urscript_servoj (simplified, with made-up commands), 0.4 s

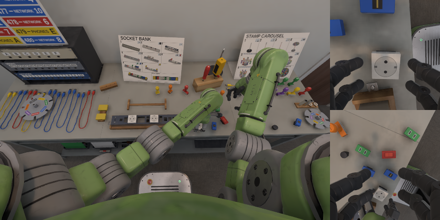R joints 23 -17 91 41 116 152 -110, 463 -361 220, 0 0 -100, -92 -40 0, 38, tips 18 -27 146, 18 27 146, -18 27 147, -18 -27 146. L joints -50 20 41 30 35 -110 74, 422 -205 56, 0 0 -100, -98 19 0, 63, tips 19 40 146, 18 -39 147, -18 -40 146, -18 40 147. Torso joints 746. Base. Camera 99 -3 796, 49 -1 -87, -2 -100 0
right: servoj([0.4030, -0.3047, 1.5858, 0.7194, 2.0291, 2.6587, -1.9274])
right: rq_move(178)
right: set_thumb([0.018, -0.027, 0.146])
right: set_index([0.018, 0.027, 0.146])
right: set_middle([-0.018, 0.027, 0.147])
right: set_ring([-0.018, -0.027, 0.146])
left: servoj([-0.8665, 0.3438, 0.7144, 0.5185, 0.6191, -1.9182, 1.2993])
left: rq_move(127)
left: set_thumb([0.019, 0.040, 0.146])
left: set_index([0.018, -0.039, 0.147])
left: set_middle([-0.018, -0.040, 0.146])
left: set_ring([-0.018, 0.040, 0.147])
set_torso([0.746])
set_base([0.000, 0.000, 0.0000])

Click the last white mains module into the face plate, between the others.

right: servoj([0.4027, -0.3018, 1.5845, 0.7176, 2.0290, 2.6591, -1.9270])
right: rq_move(177)
right: set_middle([-0.018, 0.028, 0.147])
left: servoj([-0.8699, 0.3611, 0.6767, 0.5100, 0.5994, -1.8786, 1.2833])
left: rq_move(126)
left: set_index([0.018, -0.040, 0.147])
set_base([0.000, 0.000, -0.0002])
